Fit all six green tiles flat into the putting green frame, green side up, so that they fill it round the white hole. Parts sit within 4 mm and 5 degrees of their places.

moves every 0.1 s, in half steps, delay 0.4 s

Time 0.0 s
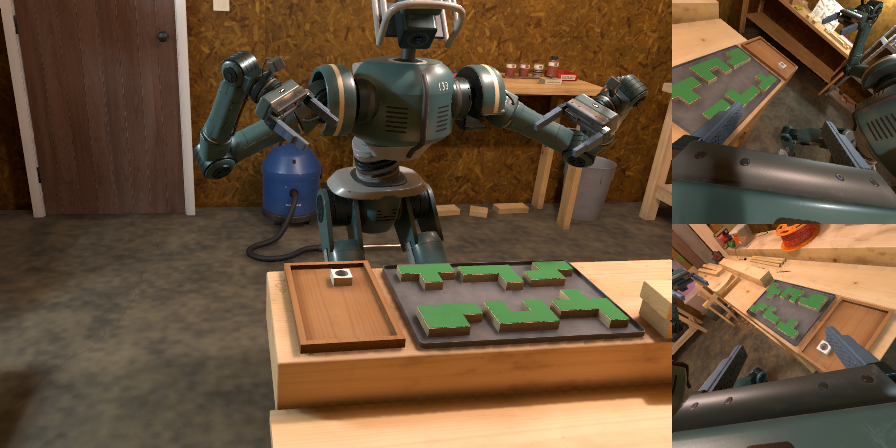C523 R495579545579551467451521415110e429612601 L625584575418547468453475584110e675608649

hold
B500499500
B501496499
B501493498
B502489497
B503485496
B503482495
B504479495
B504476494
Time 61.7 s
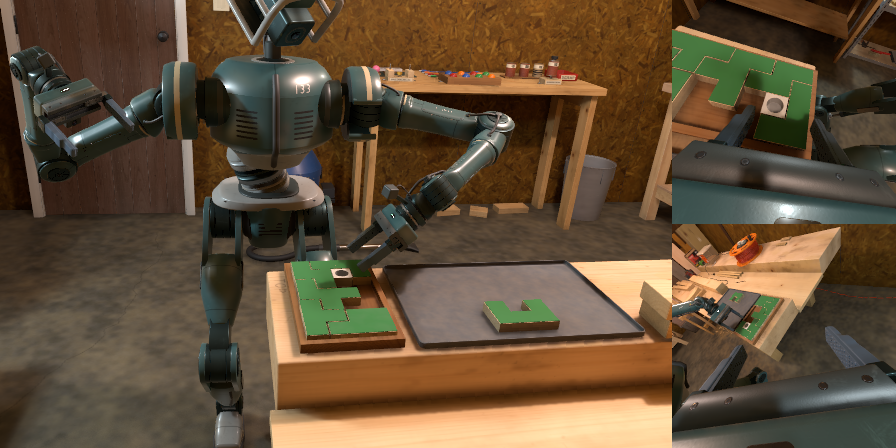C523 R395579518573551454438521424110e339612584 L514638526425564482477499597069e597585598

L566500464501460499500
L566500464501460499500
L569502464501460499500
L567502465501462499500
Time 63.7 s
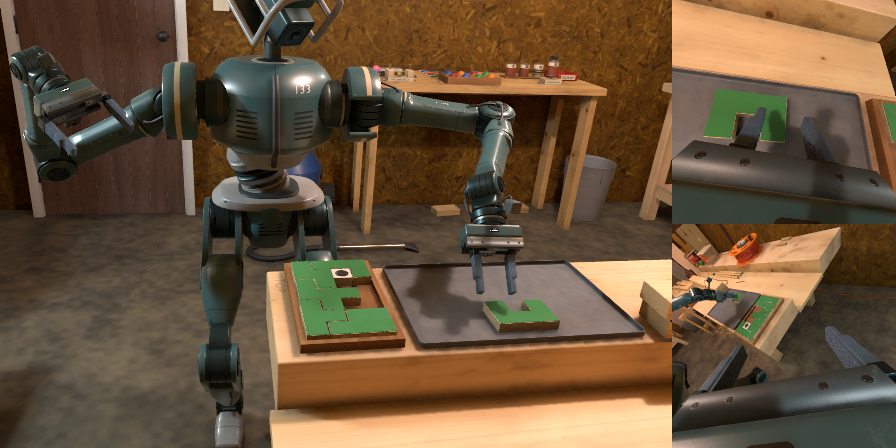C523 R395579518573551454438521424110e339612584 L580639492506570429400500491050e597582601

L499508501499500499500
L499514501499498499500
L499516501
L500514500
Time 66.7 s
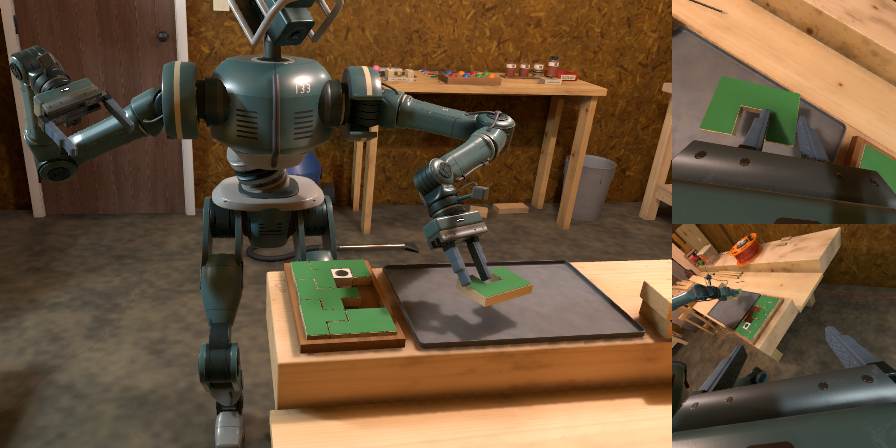C523 R395579518573551454438521424110e339612584 L564632491541570442418500442038e591585580

L441502501500464500500e437498427
L441500501500464500500e431480427
L441498501500464500500e427472432
L439500502500464500500e426472439
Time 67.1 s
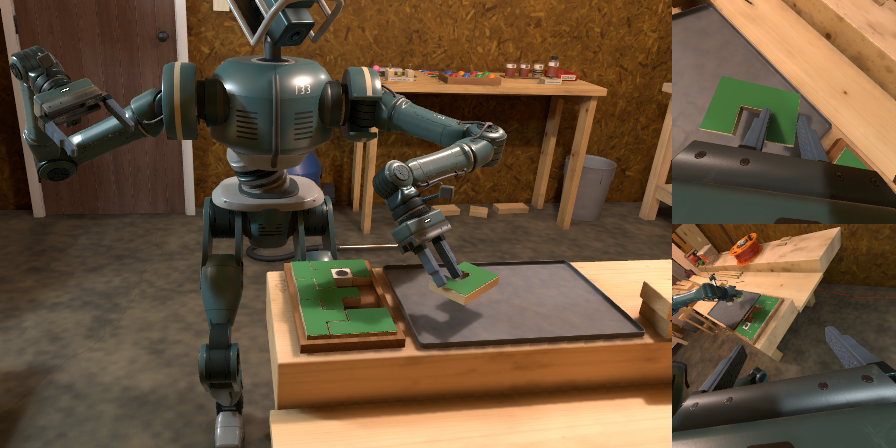C523 R395579518573551454438521424110e339612584 L551632491555571455437500422038e580589563

L438500501500464500500e424474446
L438498501501464501500e423472453
L438498501501462501500e420470459
L442502502500464500500e416478463
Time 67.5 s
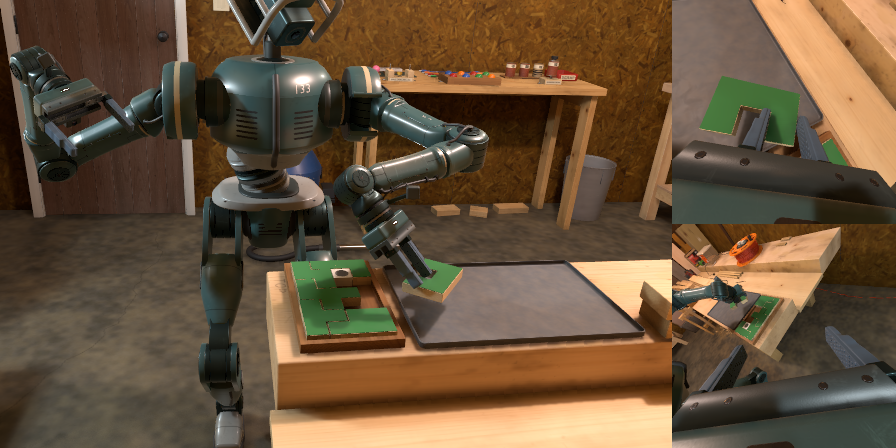C523 R395579518573551454438521424110e340612584 L540632491564570469457500410038e565584549

L442510502500464500500e418484470
L448516502500464500500e422490477
L458522503500468500500e430500483
L472520503500474500500e450502491
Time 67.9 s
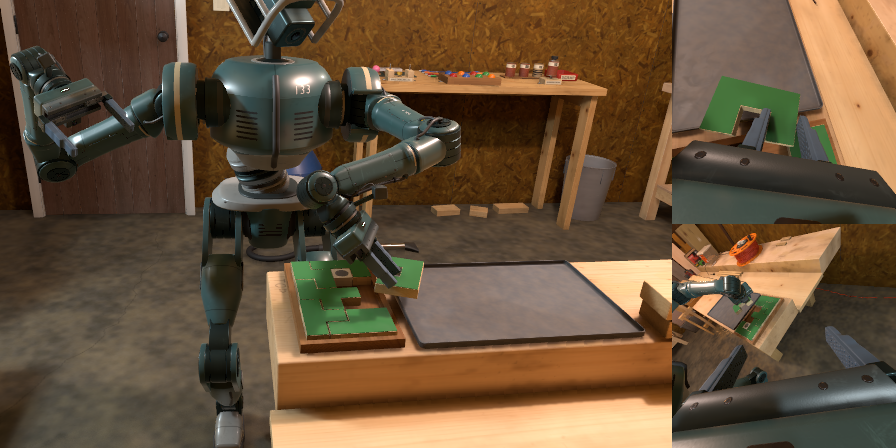C523 R395579518573551454438521424110e339612584 L527632492570571488483500401038e547578540

L484522502500482500500e467506496
L493518502500490500500e479506496
L497510500
hold
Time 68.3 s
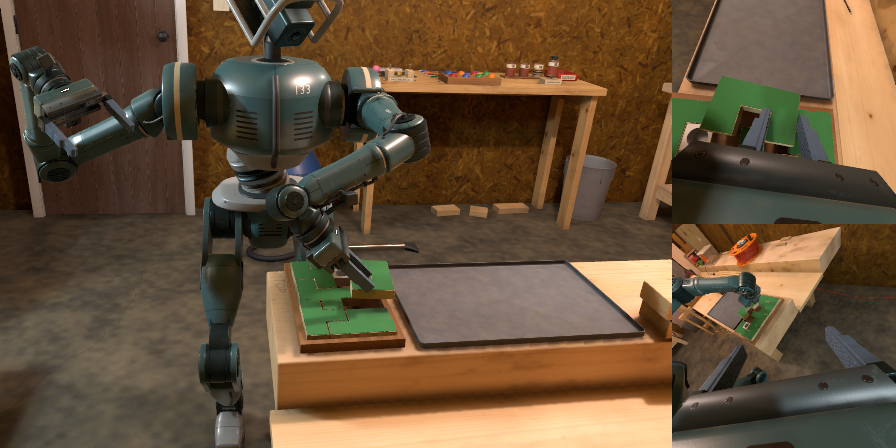C523 R395579518573551454438521424110e339612584 L516636492571570508511500401038e533577536

hold
L500500500500500500500
hold
L501504501
